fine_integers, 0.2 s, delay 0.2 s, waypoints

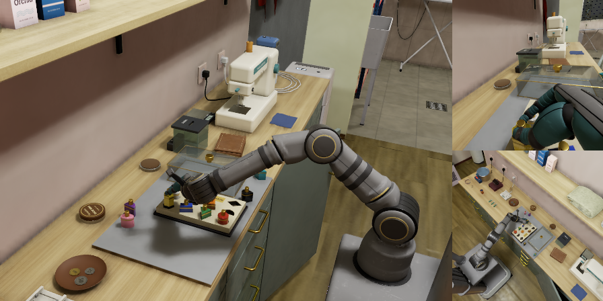R 673 23 93, 76 -1 -66, -1 -100 0, 3, tips 13 28 104, 14 49 106, 5 38 54. Base. Camera 159 1012 845, 29 -83 -48, -93 -36 6
67337,2277,9322,28541,-202,13019,264,1270,2793,10430,1359,4884,10560,527,3750,5418,0,0,0

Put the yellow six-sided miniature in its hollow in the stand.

67466,2313,8684,28545,-188,13019,74,1303,3529,10211,1461,4178,10327,522,3747,5401,5,4,-2
